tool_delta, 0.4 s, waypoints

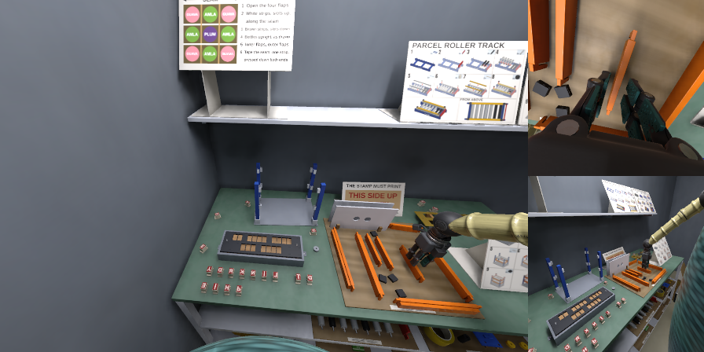R 660 729 409, 1 100 0, 100 -1 -8, 30. Base. Camera 806, 0 58 81, 100 0 0

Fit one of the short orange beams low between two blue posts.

R500508505501500500500 B500500500
